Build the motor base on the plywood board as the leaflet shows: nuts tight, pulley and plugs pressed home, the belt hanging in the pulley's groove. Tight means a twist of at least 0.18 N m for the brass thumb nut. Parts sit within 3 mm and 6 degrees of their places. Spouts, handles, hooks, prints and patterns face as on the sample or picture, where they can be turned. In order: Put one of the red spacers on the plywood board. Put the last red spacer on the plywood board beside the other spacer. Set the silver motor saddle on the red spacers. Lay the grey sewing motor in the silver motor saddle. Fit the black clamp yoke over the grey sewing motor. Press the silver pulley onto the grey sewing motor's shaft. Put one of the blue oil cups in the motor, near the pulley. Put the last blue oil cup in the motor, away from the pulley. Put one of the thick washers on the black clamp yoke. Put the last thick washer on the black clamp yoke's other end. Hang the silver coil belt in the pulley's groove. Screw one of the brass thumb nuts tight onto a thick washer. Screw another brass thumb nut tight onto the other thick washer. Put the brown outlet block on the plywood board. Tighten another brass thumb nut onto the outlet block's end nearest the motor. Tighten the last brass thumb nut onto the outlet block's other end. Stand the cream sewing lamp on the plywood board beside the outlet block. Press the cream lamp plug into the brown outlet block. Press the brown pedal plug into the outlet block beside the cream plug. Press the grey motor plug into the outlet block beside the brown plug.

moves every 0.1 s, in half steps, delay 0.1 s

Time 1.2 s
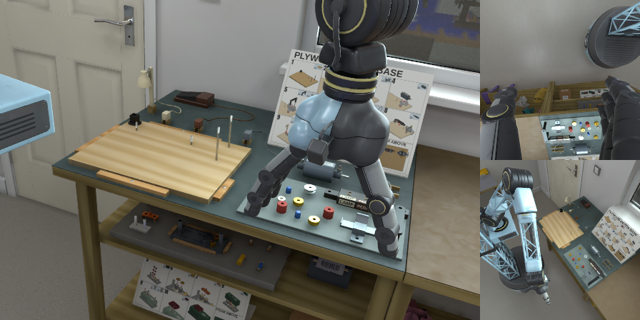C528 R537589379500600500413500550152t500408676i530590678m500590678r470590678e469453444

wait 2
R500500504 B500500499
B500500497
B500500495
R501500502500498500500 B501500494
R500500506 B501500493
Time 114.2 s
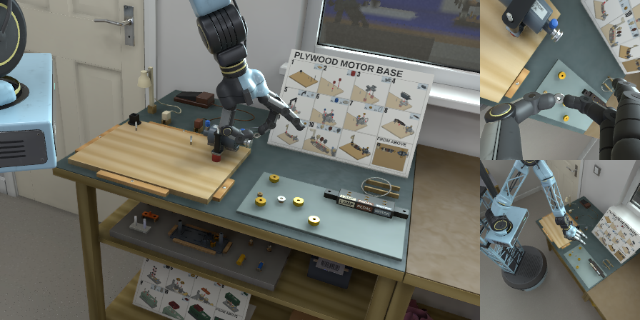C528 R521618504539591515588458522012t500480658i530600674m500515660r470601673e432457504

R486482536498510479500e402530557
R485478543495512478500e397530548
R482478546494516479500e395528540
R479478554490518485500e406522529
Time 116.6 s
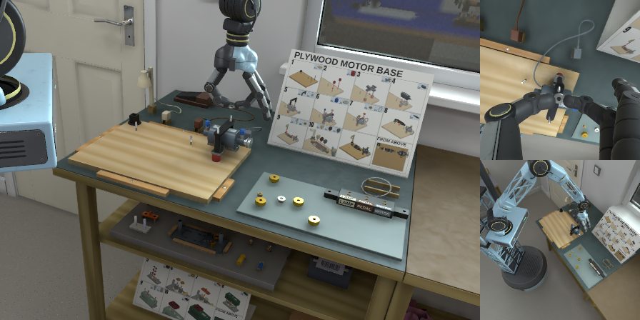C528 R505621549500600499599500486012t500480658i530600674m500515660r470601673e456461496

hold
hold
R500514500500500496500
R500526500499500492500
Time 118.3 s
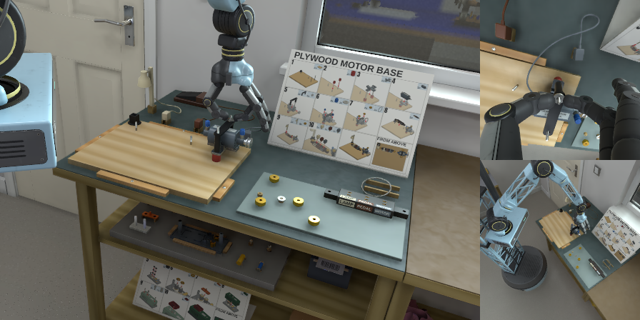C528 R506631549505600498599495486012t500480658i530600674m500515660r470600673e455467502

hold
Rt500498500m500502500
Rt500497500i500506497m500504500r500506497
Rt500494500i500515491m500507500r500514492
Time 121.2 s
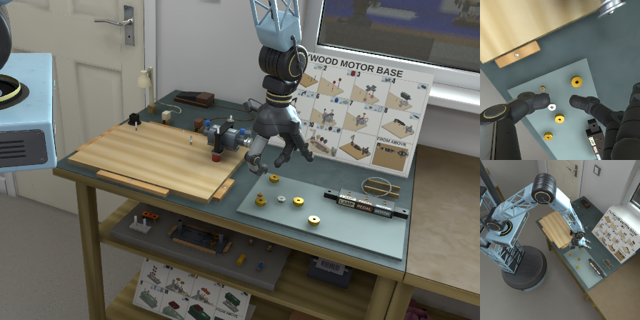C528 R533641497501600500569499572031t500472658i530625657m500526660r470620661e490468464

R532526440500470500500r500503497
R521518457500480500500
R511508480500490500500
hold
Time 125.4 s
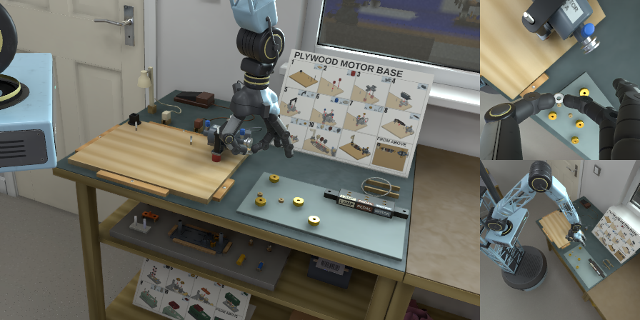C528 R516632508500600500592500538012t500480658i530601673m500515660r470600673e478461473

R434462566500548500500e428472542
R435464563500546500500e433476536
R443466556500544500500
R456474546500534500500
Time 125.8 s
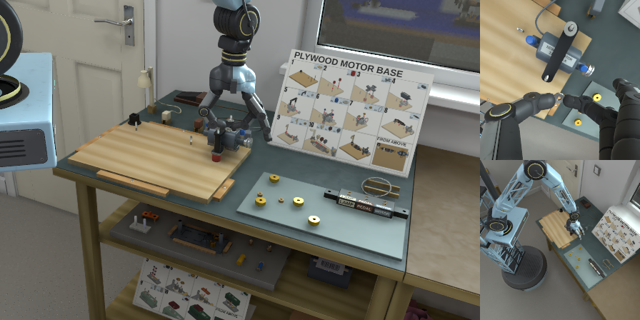C528 R502624522500600500600500503012t500480658i530601673m500515660r470600673e462455482

R470482532501522502500
R486492514501512502500
hold
hold
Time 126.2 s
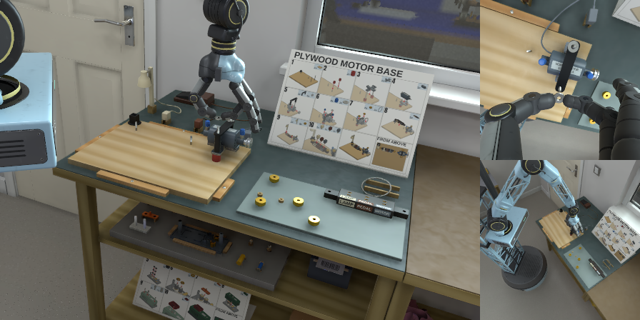C528 R497621528500600500599500487012t500480658i530601673m500515660r470600673e454452486

R500500500500498500500
R500502500
R502512499498500494500
R502524499496500491500
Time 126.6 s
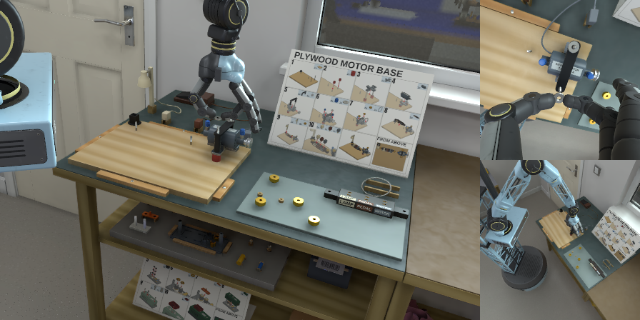C528 R497621528500600500599500488012t500480658i530601673m500515660r470600673e454452486

R500528500497500493500
R502522499499500496500
R501518497
R500518500
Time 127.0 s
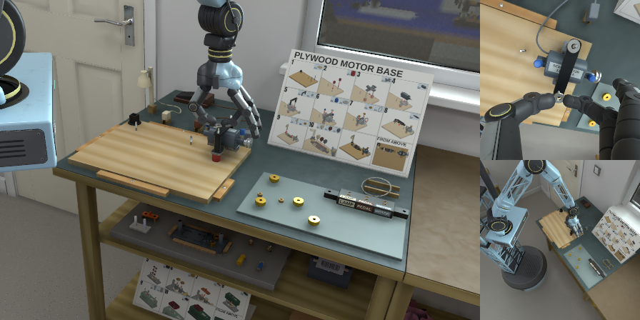C528 R498626527505600498599495488012t500480658i530601673m500515660r470600673e452455491

R500518500
R502516499
R499510498
hold
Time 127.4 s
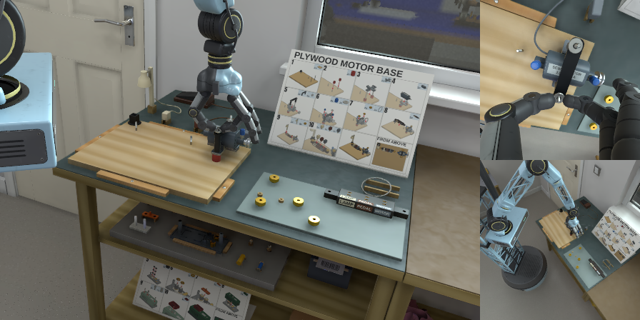C528 R498630527505600498599495488012t500480658i530601673m500515660r470600673e454458493

hold
hold
Rt500502499m500495497
Rt500501500m500498499
Rt500499500m500501500
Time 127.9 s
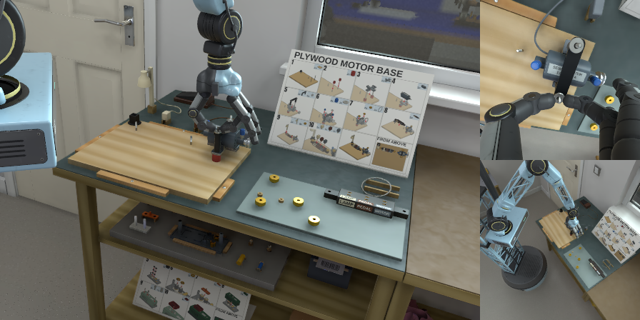C528 R497630527505600498599495488012t500480658i530601673m500515660r470600673e454458494

hold
Rt500498500m500502500
Rt500497500i500507496m500504500r500507496
Rt500494500i500514491m500507500r500514492
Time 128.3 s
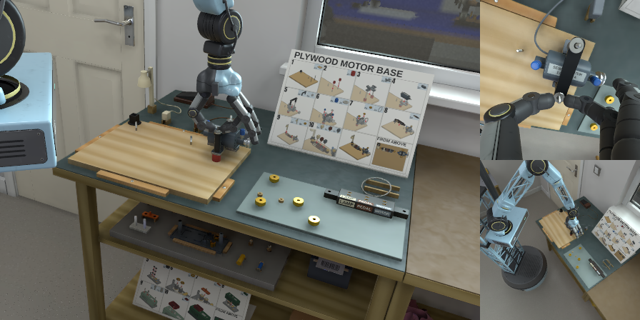C528 R497630527505600498599495488014t500479658i530601673m500516660r470600673e454458494

Rt500492500i500518488m500509500r500515491
Rt500495500i500515490r500513491
Ri500509493r500511492
Ri500505496r500509493
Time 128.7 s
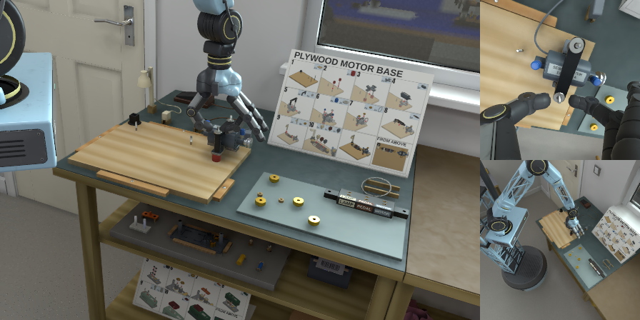C528 R497630527505600498599495488030t500472658i530621660m500525661r470617663e454458494

hold
Ri500502498
hold
Rr500501499
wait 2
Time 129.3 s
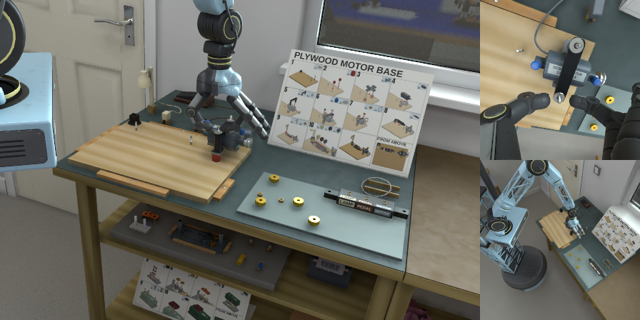C528 R497630527505600498599495488031t500472658i530624657m500526661r470624657e454458494

R500480500t500504500m500496500
R506460500t500505500m500494500
R531458496500504500500t500505500
R562474492500510500500m500496499
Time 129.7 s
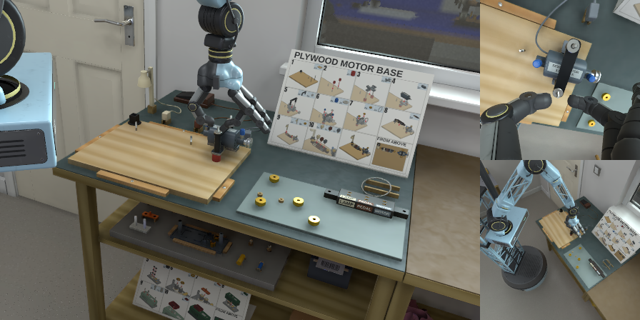C528 R498625527505600498599495488024t500475658i530624657m500522661r470624657e452456492

R589498490501514502500t500503500
R599516488501516502500t500503500m500498500
R602526487501518502500t500500499i500499501m500497499r500498502
R603528489502516499500t500500499i500501500m500499500r500501500
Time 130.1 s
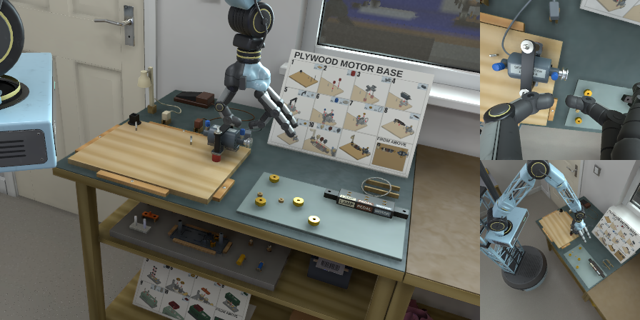C528 R517625525503600498597496477017t500478658i530624657m500519660r470624657e461459489

R603528489502516499500m500499500r500501500
R602526487502516499500t500502499i500496503m500497498r500497503
R602526487502516499500t500502500i500499500m500501500r500499500
R603526489502516499500i500501499r500501499
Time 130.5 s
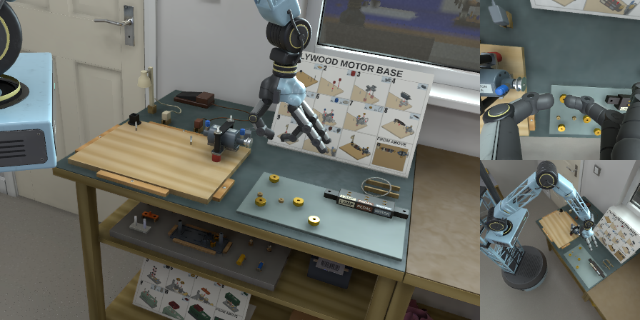C528 R540631523503600498594497465015t500478657i530622659m500516659r470623658e474469489

R603526489503518501500
R602526487503518501500t500500501m500501501
R602526487502516499500
R603526489502516499500
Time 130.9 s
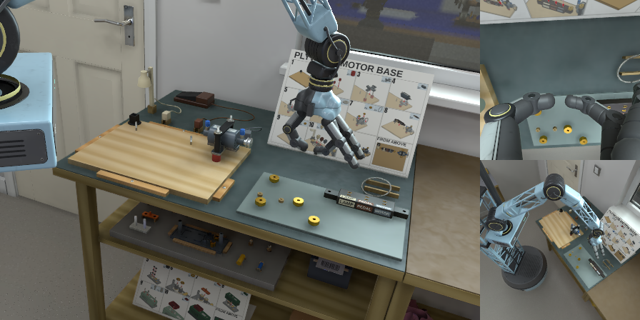C528 R562637520501600499589499454016t500479658i530625656m500518660r470625657e487482487

R603526489502516499500
R601528487502516499500
R599526488502516499500
R591524489502514499500
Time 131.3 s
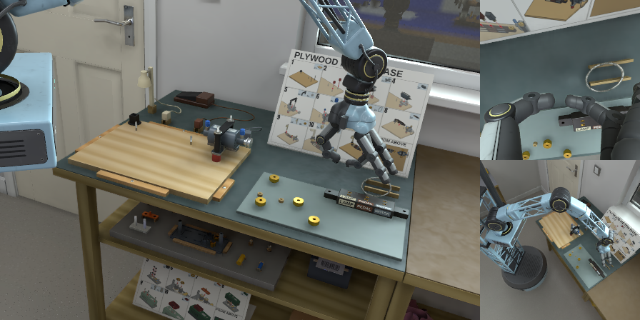C528 R584643517500600499582500443016t500479658i530625657m500519660r470625657e499499485

R572518492502512499500
R549512493501508497500
R525506498501504497500
R506502500
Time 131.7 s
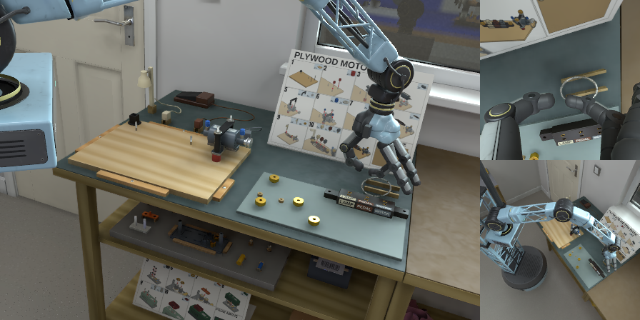C528 R598647516500600500578500437016t500479658i530625657m500519660r470625657e507513482

hold
hold
hold
R499512498
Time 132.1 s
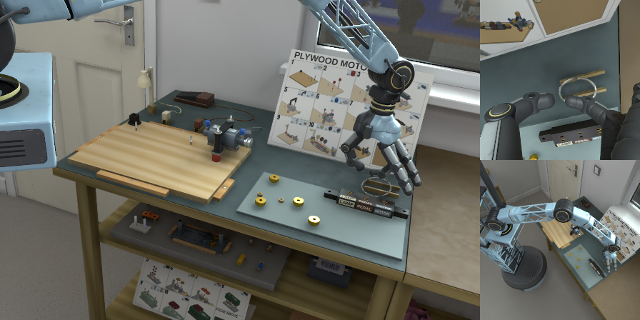C528 R598647516500600500577500437016t500479658i530625657m500519660r470625657e507514482

R499522496
R499528496
R499526498
R500522500
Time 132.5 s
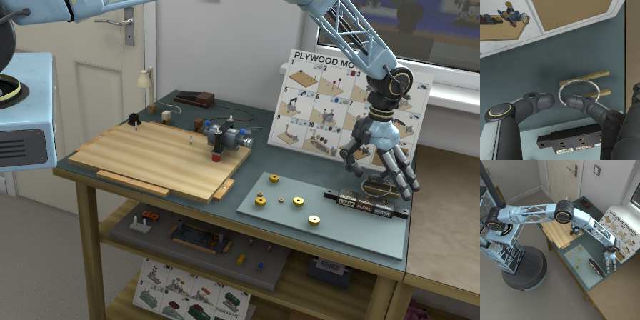C528 R598651515500600500578500437016t500479658i530625657m500519660r470625657e508516482

R500516500
R500508500
hold
hold
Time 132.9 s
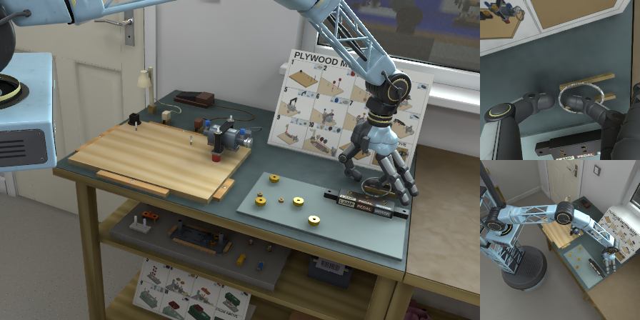C528 R598654515500600500577500437016t500479658i530625657m500519660r470625657e508519482

hold
Rt500504500m500496500
Rt500505500m500495500
Rt500505500m500495500
Rt500504500m500495500
Rt500504500m500495500
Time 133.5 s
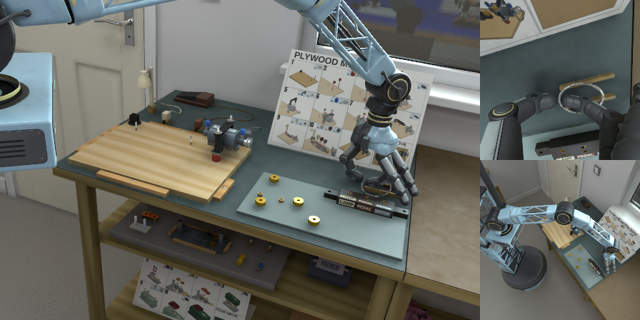C528 R598654515500600500578500437007t500484658i530625657m500514660r470625657e508519482

Rt500504500m500495500
Rt500504500m500495500
Rt500504500
R500494500t500503498i500499501m500495497r500499501
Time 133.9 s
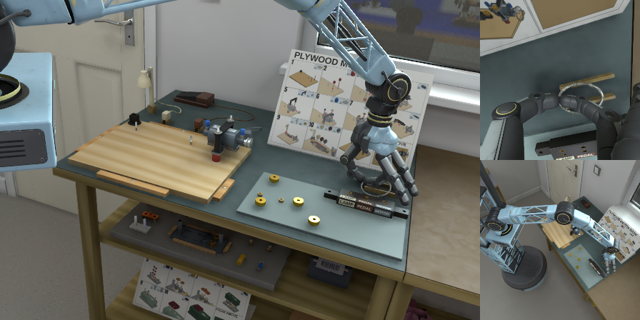C528 R598654515500600500577500437000t500488659i530625657m500509661r470625657e508519482

R500482500t500509493i500494505m500484489r500494505
R500464500t500515489i500493506m500475481r500493506
R500448500t500516488i500492506m500473479r500493506
R496434500503496501500i500492506r500492506
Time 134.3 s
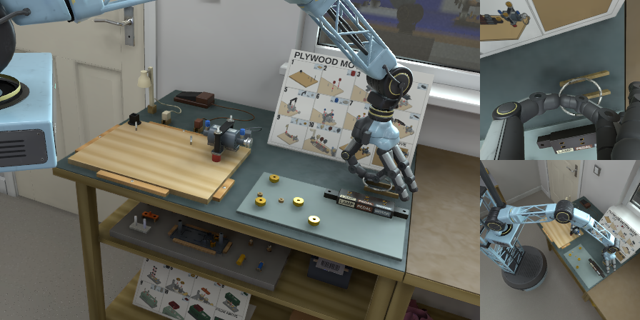C528 R598649515500600500577500437000t500489658i530619661m500508660r470620661e508516482

R487426499505492502500i500492506r500492506
R471436497515480505500i500492505r500492506
R447464498527464508500i500492505r500492505
R434490496535454512500i500492505r500492505
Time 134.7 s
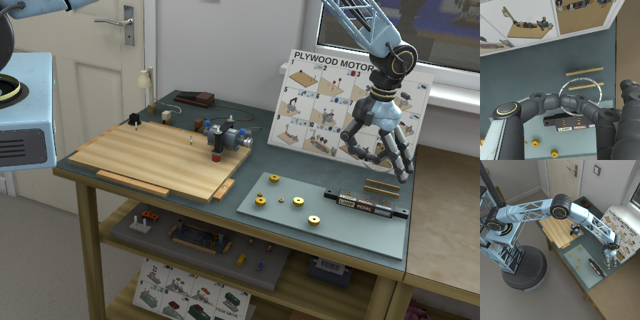C528 R593635515498600508584506446000t500489658i530609668m500508660r470611668e505503478

R428502497538450513500i500492505r500494504
R426508499539450512500i500492505r500494504
R426508499539450512500i500492504r500496502
R426510499539450512500r500499500
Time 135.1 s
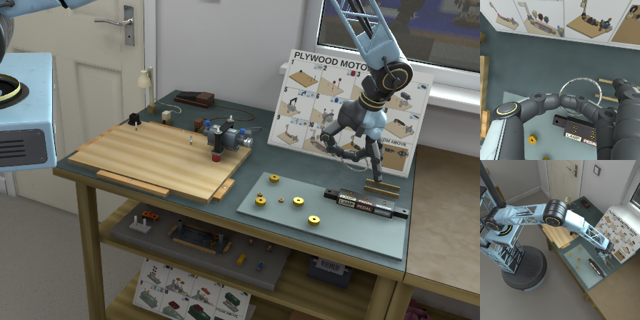C528 R575636516481592533597524489000t500489658i530599675m500508660r470601674e512495452

R427510501540450514500
R427510501540450514500i500498501r500498501
R427512501540450514500
R427512501540450514500
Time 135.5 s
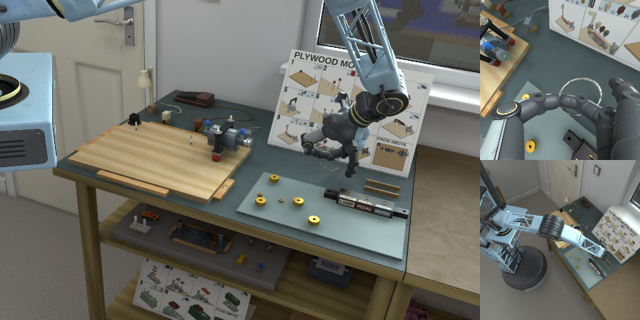C528 R561637517462581545592528527000t500489658i530595676m500508660r470601674e517500439

R428512503540450514500
R429512505539450512500
R428514503539448512500
R427512506539448512500
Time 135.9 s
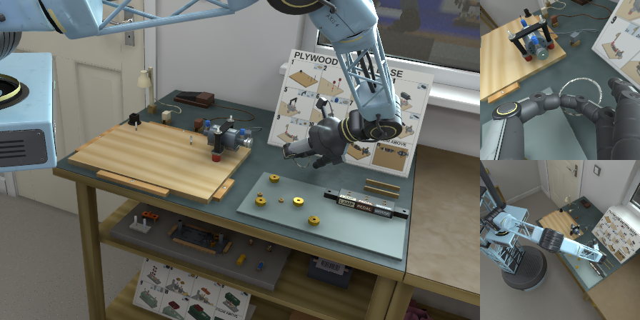C528 R545638517438563547572521566000t500489658i530595677m500508660r470599675e523514429

R427512506538450513500
R435510505533456513500
R448508504528464510500
R467506503517476506500
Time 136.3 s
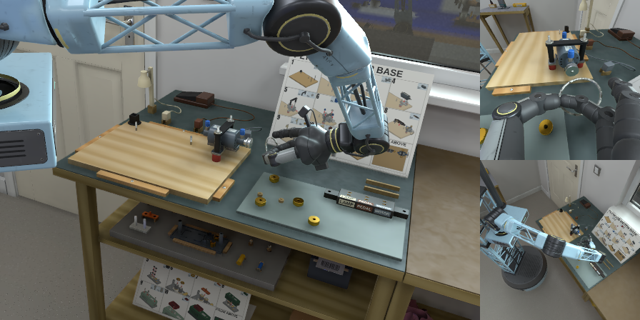C528 R530640518419546537543504590000t500489658i530595677m500508660r470599675e526530430

R484502502508488503500
hold
hold
hold
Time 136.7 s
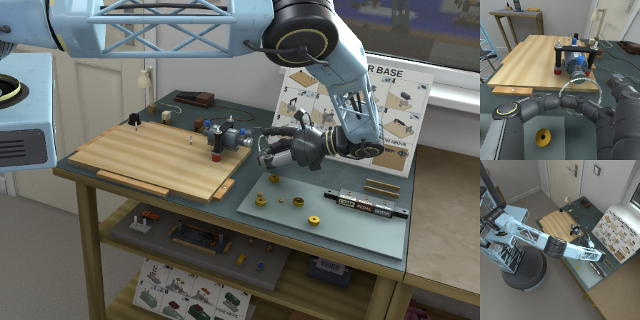C528 R527641518415542533536500593000t500489658i530595677m500508660r470599675e527535432

R485504506494508502500t500515489m500473478r500499500
R471508514489514504500
R469506515490514502500r500498500
R477504512494508500500r500497501
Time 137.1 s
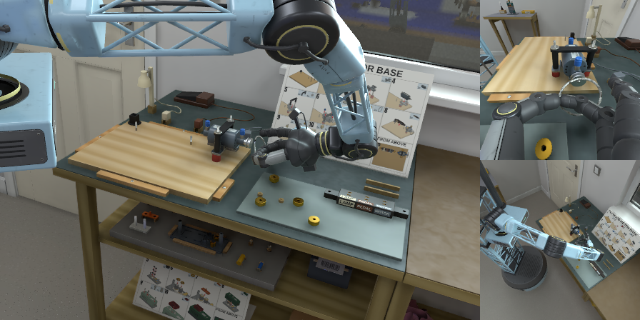C528 R523642520417542536542505591000t500489658i530595677m500508660r470598675e527534431

R481504507
R483506507
R489508504
R496512501
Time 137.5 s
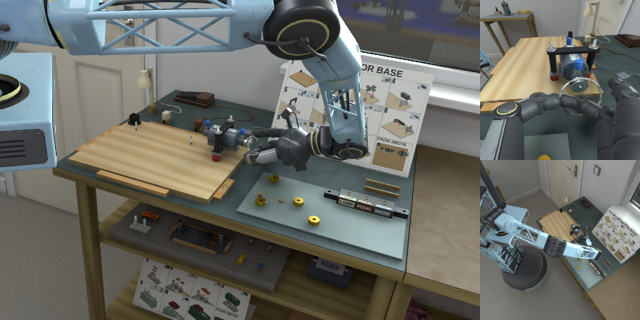C528 R519643522417543537544507590000t500489658i530595677m500508660r470595676e526532431

hold
hold
hold
Rt500511492m500478484
Rt500504498m500492496
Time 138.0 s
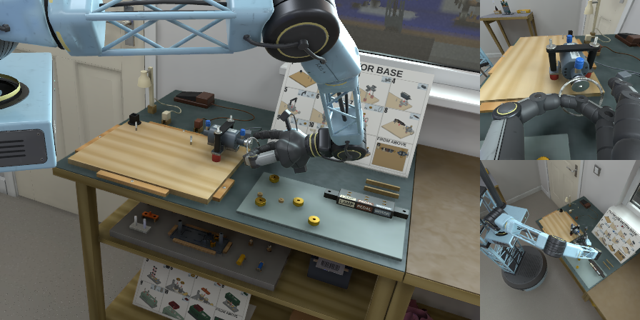C528 R519644522417543537544507590000t500489658i530595677m500508660r470595676e526533431

Rt500499500m500500501
Rm500501500
Rt500499500
Rt500499500m500502500
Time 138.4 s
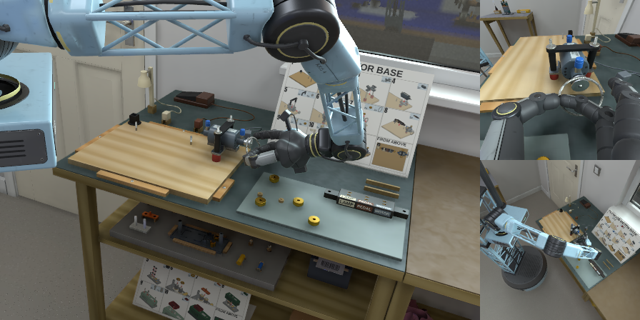C528 R519644522417543537544507590000t500488658i530595677m500509661r470595676e526533431

Rt500497500m500503500
Rt500493500i500510495m500507500r500510495
Rt500490500i500517491m500510499r500517491
Rt500493500i500519489r500517490
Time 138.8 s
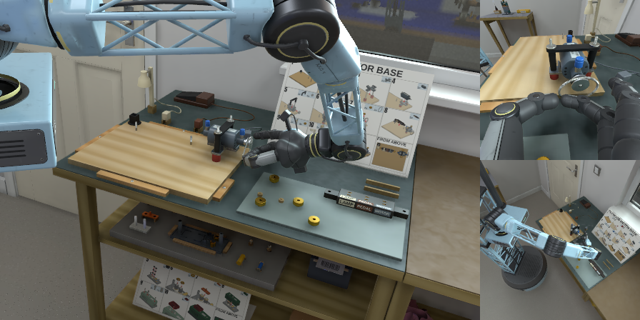C528 R519644522417543537544507590004t500485658i530597676m500512661r470597675e526533431

Ri500516489m500504500r500516489
Ri500511491r500513490
Rt500499500i500509492r500510492
Ri500506495
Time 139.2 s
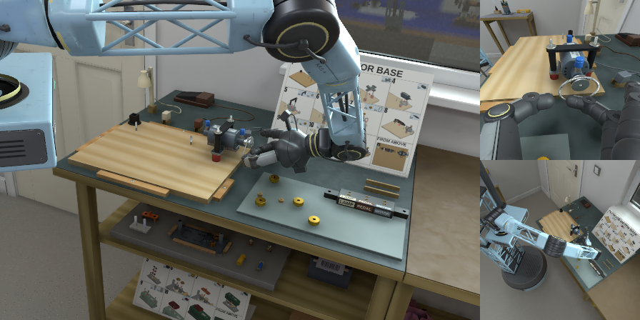C528 R519644522417543537544507590018t500478658i530619662m500520660r470620661e526533431

Ri500504497
Ri500502498r500502499
hold
hold
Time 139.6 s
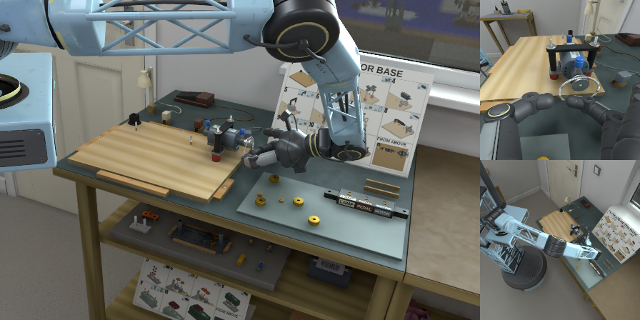C528 R519644522417543537544507590019t500478658i530624657m500520660r470624657e526533431

R510492494
R523486488r500501499
R531480485
R530474488
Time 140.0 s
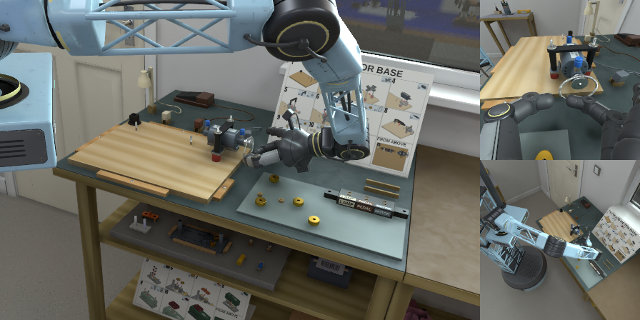C528 R521643521418543537544507590019t500478658i530624657m500520660r470623658e526532431

R532460487r500502498
R529446486
R523450488
R516464491
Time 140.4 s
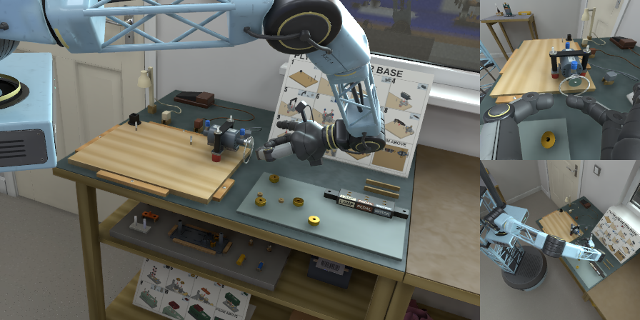C528 R528634518418543537544507590019t500478658i530624657m500520660r470623659e526528429

R509482496
hold
hold
hold
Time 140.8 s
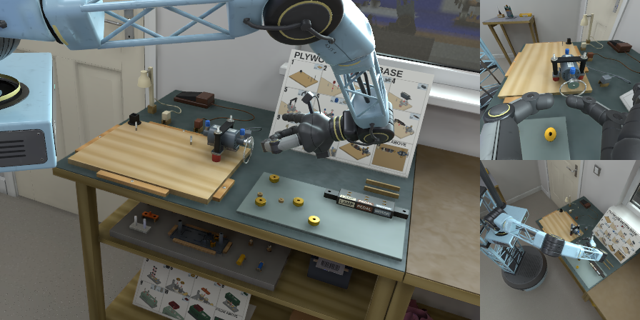C528 R530630517418543537544507590019t500478658i530624657m500520660r470623659e526525428

R500498500t500497503m500503502
Rt500483515m500518513
Rt500459521m500543520
Rt500443516m500557515
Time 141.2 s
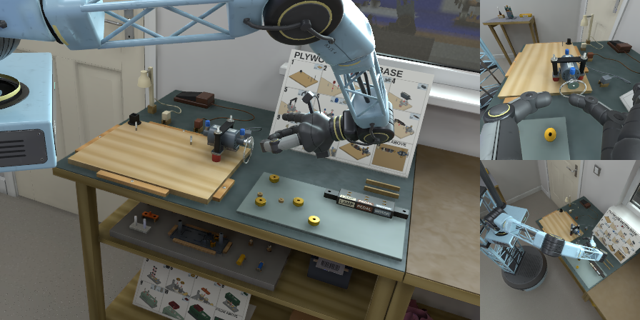C528 R530629517417543537544507590039t500469667i530624657m500531670r470623659e526525428

Rt500449505m500549504
Rt500465497m500530497
Rt500482496
hold
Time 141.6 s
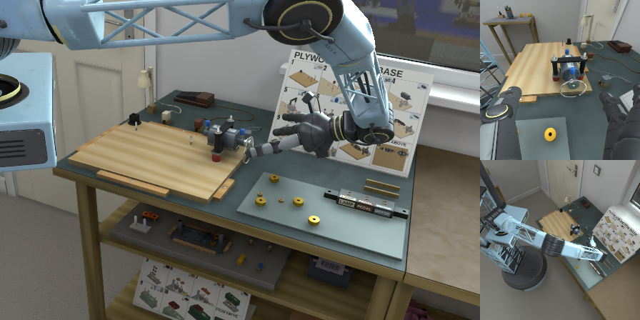C528 R530629517417543537544507590152t500412678i530624657m500588679r470623659e526525428

hold
R499490498500498496500t500503500m500497500r500502498
R501482497501496491500t500507500m500493500
R503488497498492484500t500509499m500490500
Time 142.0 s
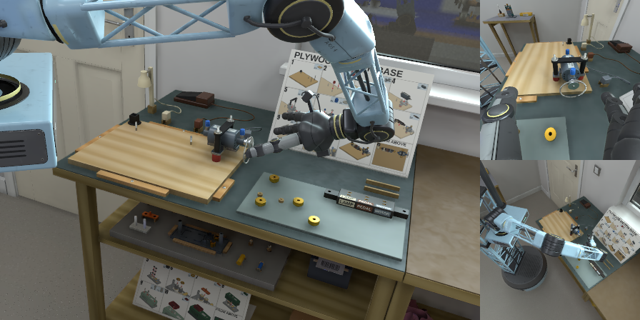C528 R530628517418545536543505590152t500412677i530624657m500586678r470622659e525522428

R505502496497488477500t500510499m500490500
R504508494498486473500t500509499m500490499
R503508492497486471500t500508500m500490500
R504506494497488471500t500507500m500490500
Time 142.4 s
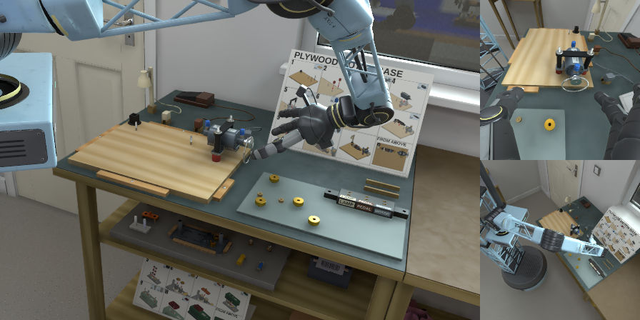C528 R531629516424558529536500593129t500422676i530624657m500574678r470622660e523516430

R505508496497486471500t500506500m500490500
R506508493497486471500t500507500m500489500
R503508492496486474500t500507500m500489500
R501508493496486474500t500508499m500489500
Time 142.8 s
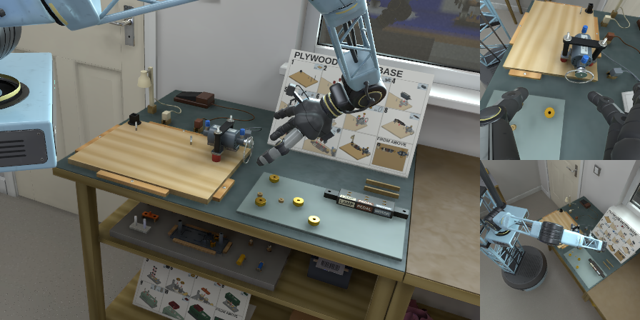C528 R533631514435573520526496597109t500429677i530624657m500561678r470622660e520506434

R502508495497486471500t500508499m500488500
R504508494497488471500t500509500m500488500
R503508492497488471500t500509500m500488500
R502508495497486471500t500509500m500489500
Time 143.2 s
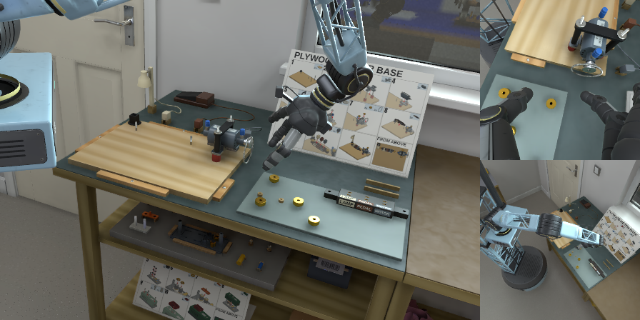C528 R534634512450586513515494599085t500438676i530624657m500547678r470622660e516496438

R502508495498486473500t500509500m500489500
R501510493496486474500t500509500m500489500
R503510492495486472500t500510500m500495500
R501510493497486471500t500511500m500495500
